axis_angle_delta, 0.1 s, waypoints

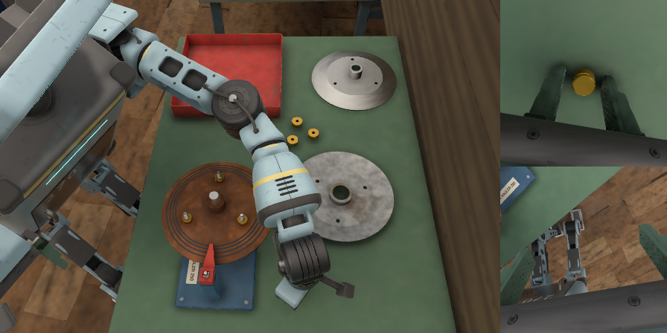R 354 -247 355, 0 0 -100, 0 -100 0, 110. L 640 31 12, 1 0 -100, -16 -99 0, 38. Base. Camera 712 -210 882, -31 45 -84, 87 49 -6

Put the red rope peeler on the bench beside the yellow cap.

right position: 0.0 0.0 0.0
left position: -0.3 -0.2 6.0; rotation: 0.00 0.00 -1.00 7.4; gripper: 3.8
base: 0.0 0.0 0.0
